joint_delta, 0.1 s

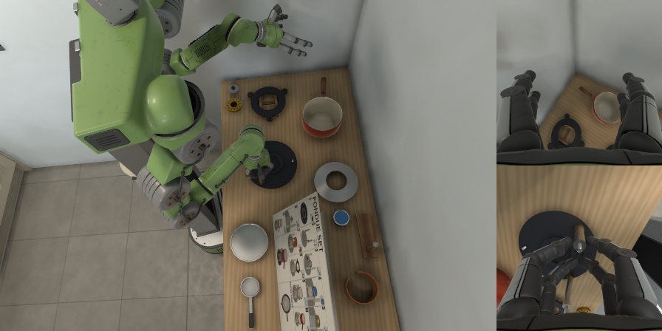R joints -30 -45 25 118 137 122 -15, 226 -116 863, 0 -1 -100, -100 -4 0, 19, tips 19 -17 146, 18 18 147, -18 6 147, -18 -8 147. L joints -16 -64 74 115 127 91 -91, 457 200 1163, 79 21 -58, 26 -96 0, 126, tips 18 74 147, 18 -74 147, -18 -74 147, -18 74 147. Torso joints 808. Base. Camera 202 -607 2040, -1 40 -91, 96 -24 -11

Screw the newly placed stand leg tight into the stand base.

R500500500500500500500481t500506498i500490497m500491495r500510496 Li500500500
